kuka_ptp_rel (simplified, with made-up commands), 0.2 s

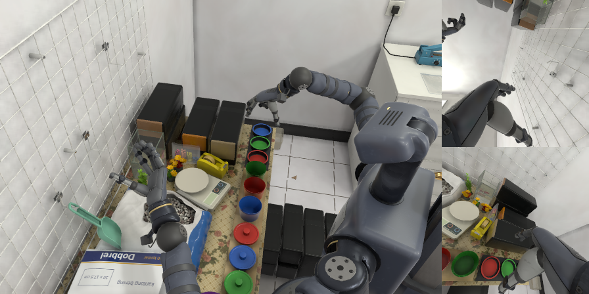R joints 81 68 -54 119 72 -91 46, 497 -301 244, 0 0 -100, 100 0 0, 96, tips 15 -12 123, 23 106 124, 6 106 125, -10 40 66, -22 39 60. L joints 73 66 -69 111 -62 -20 26, 640 244 400, 81 12 58, -22 97 10, 96, tips 15 12 123, 21 -106 124, 4 -106 125, -13 -107 122, -28 -104 102. Torso joints 512. Base. Camera 125 691 1044, 36 -65 -67, -86 -50 3

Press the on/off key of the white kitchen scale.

L: PTP_REL {A1 -1.71, A2 2.57, A3 -0.02, A4 0.06, A5 -14.54, A6 6.57, A7 -2.86}
